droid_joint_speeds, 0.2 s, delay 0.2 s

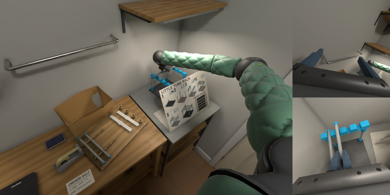R joints 71 51 -85 81 40 -83 108, 926 -531 201, 28 -55 -78, -93 -36 -8, 11. L joints 58 92 -43 143 34 -32 -109, 619 332 680, 91 -40 -7, -39 -92 6, 110. Torso joints 850. Base. Head -22 45. Camera 137 -29 811, 65 -26 -71, -37 -93 0

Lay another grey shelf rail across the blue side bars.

[0.00, -0.01, -0.03, 0.02, -0.09, -0.03, 0.05, 1.00, 0.00, 0.01, 0.00, 0.01, 0.00, 0.00, 0.01, 0.00, 0.000, 0.000, 0.000, 0.00, 0.00, 0.00]
